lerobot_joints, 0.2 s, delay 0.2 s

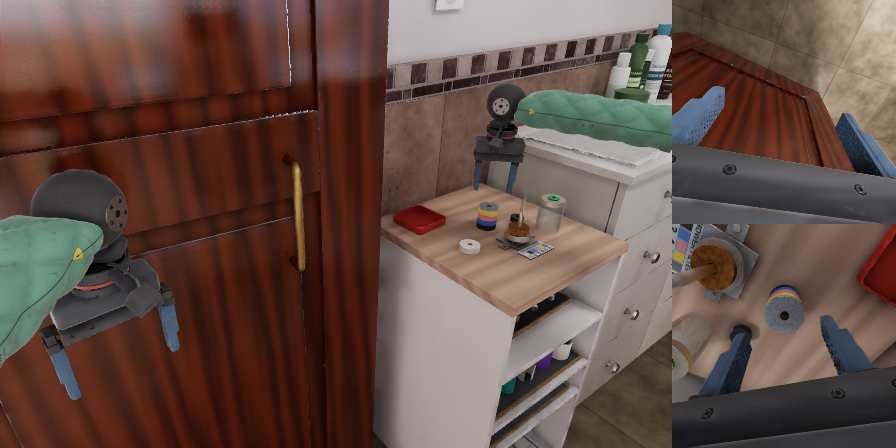R joints 117 63 -114 81 -78 92 -113, 824 -611 117, 0 1 -100, 79 61 1, 69. L joints 112 55 -97 104 -76 97 -131, 751 313 171, 0 0 -100, 0 100 0, 110. Torso joints 442. Base. Camera 244 397 596, 67 -57 -47, -65 -76 -1
{"right_j1.pos": 117.4, "right_j2.pos": 62.9, "right_j3.pos": -114.3, "right_j4.pos": 80.5, "right_j5.pos": -77.9, "right_j6.pos": 91.7, "right_j7.pos": -112.6, "right_grip.pos": 63, "left_j1.pos": 111.6, "left_j2.pos": 54.8, "left_j3.pos": -97.0, "left_j4.pos": 103.6, "left_j5.pos": -75.7, "left_j6.pos": 97.2, "left_j7.pos": -131.0, "left_grip.pos": 100, "t1.pos": 442.5, "forward.pos": 0.0, "left.pos": 0.0, "turn_left.pos": 0.0}

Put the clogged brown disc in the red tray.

{"right_j1.pos": 119.2, "right_j2.pos": 65.0, "right_j3.pos": -113.0, "right_j4.pos": 80.7, "right_j5.pos": -70.3, "right_j6.pos": 98.1, "right_j7.pos": -109.6, "right_grip.pos": 63, "left_j1.pos": 111.6, "left_j2.pos": 54.8, "left_j3.pos": -97.0, "left_j4.pos": 103.6, "left_j5.pos": -75.8, "left_j6.pos": 97.2, "left_j7.pos": -131.0, "left_grip.pos": 100, "t1.pos": 443.3, "forward.pos": 0.0, "left.pos": 0.0, "turn_left.pos": 0.0}
